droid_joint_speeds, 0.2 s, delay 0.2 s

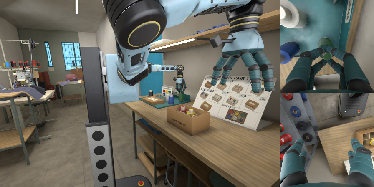R joints 31 114 -12 111 -63 101 104, 335 -440 296, 0 0 -100, 0 100 0, 112, tips 19 -66 131, 19 66 131, -19 66 131, -19 -66 131. L joints 90 45 -94 59 -92 80 29, 615 370 103, 12 3 -99, 96 25 13, 0, tips 19 4 130, 19 -5 131, -19 -5 131, -19 5 131. Torso joints 672. Base. Camera -2 -739 354, 19 96 -20, 98 -20 -5

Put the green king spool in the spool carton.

[-0.01, 0.00, 0.01, 0.00, 0.00, 0.00, 0.00, 0.00, 0.000, 0.000, 0.000, 0.000, 0.000, 0.000, 0.000, 0.000, 0.000, 0.000, 0.000, 0.000, 0.26, -0.04, 0.10, 0.54, 0.05, 0.35, 0.57, 1.00, 0.000, -0.020, -0.020, 0.000, 0.025, -0.035, 0.000, 0.030, -0.030, 0.000, -0.030, -0.035, 0.000, 0.000, 0.000, 0.00]
